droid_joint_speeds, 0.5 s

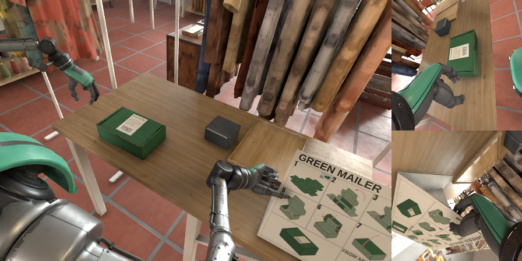R joints 36 75 -54 103 -1 -65 -13, 510 -556 149, 21 -97 -9, 83 22 -51, 24, tips 15 27 124, 24 65 126, 6 67 125, -10 40 66, -21 39 60. L joints 85 71 -85 107 97 -60 -24, 465 251 166, -8 12 -99, -55 82 15, 40, tips 15 -19 125, 24 -74 125, 6 -74 125, -10 -40 66, -21 -39 59. Torso joints 292. Base. Camera 24 -500 714, 66 35 -66, 52 -85 7

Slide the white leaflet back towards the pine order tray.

[0.00, 0.00, 0.00, 0.00, 0.00, 0.00, 0.00, 0.91, 0.000, 0.010, 0.000, 0.000, -0.015, -0.002, 0.000, -0.013, 0.000, 0.000, 0.000, 0.000, 0.000, 0.000, 0.000, 0.00, 0.00, 0.00, 0.00, 0.00, 0.00, 0.00, 0.58, 0.000, 0.000, 0.000, 0.000, 0.000, 0.000, 0.000, 0.000, 0.000, 0.000, 0.000, 0.000, 0.000, 0.000, 0.000, 0.000, 0.000, 0.000, 0.000]
